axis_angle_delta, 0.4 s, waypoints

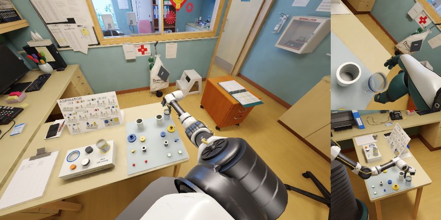R 537 -528 901, 0 0 -100, 98 -21 0, 80, tips 15 -1 125, 24 94 126, 7 94 125, -10 40 66, -22 39 59. Base. Head -43 45. Camera 52 -61 1561, 52 -48 -71, -68 -73 0

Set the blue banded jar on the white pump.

position: -0.1 0.0 -0.1; rotation: -0.26 -0.03 -0.97 0.1; gripper: 8.0; thumb: 0.0 -0.1 0.0; index: 0.0 0.1 0.0; middle: 0.0 0.1 0.0; ring: 0.0 0.0 0.0; little: 0.0 0.0 0.0
base: 0.0 0.0 0.0
